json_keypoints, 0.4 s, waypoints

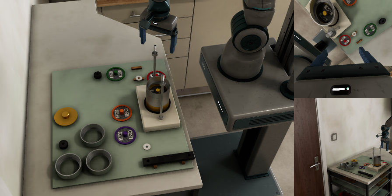R 356 -50 198, 0 1 -100, 80 -60 -1, 98. Base. Camera 580 893 1059, -13 -63 -76, -98 19 0
{"arm": {"points": [356.5, -50.6, 318.0, 308.9, -14.4, 198.4, 403.5, -84.8, 197.6]}, "base": [0.0, 0.0, 0.000]}

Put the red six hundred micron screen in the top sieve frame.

{"arm": {"points": [351.8, -71.0, 225.7, 331.1, -55.4, 105.7, 372.8, -86.7, 105.7]}, "base": [-0.1, 0.0, 0.000]}
